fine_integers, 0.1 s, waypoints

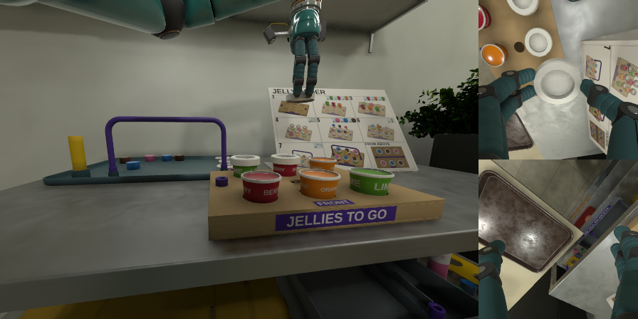R 418 -207 241, 0 0 -100, 0 100 0, 126, tips 0 -75 146, 12 74 147, -12 74 147. L 543 235 205, -1 0 -100, 83 55 0, 52, tips 0 34 146, 12 -34 146, -12 -35 147. Base. Head 43 9. Camera 164 63 121, 72 67 -16, 68 -73 0
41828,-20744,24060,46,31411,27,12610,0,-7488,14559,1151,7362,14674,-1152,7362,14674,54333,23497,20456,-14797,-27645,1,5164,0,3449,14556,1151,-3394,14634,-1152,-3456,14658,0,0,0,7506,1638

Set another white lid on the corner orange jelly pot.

41827,-20734,24094,45,31407,39,12610,0,-7487,14559,1152,7360,14675,-1151,7360,14675,55599,18448,15336,-14959,-27550,125,3764,0,2016,14264,1151,-2331,14451,-1152,-2284,14471,21,9,1,7424,1638
